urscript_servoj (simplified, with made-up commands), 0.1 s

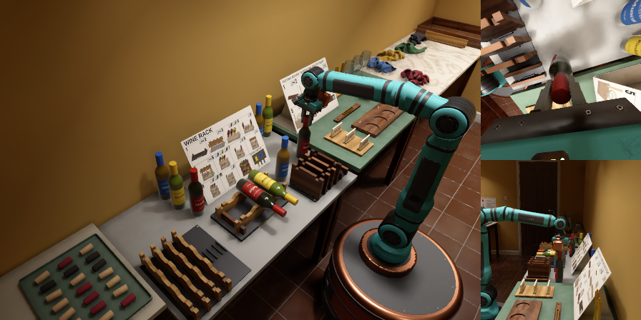R joints -7 -5 103 0 82 97, 604 64 209, 0 0 -100, 100 -1 0, 29. Base. Camera -187 1205 1085, 57 -52 -64, -67 -75 1
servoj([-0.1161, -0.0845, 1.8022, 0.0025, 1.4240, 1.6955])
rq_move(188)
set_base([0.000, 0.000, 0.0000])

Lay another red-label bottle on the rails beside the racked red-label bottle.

servoj([-0.1311, -0.0882, 1.7006, 0.0021, 1.5301, 1.6542])
rq_move(255)
set_base([0.000, 0.000, -0.0001])
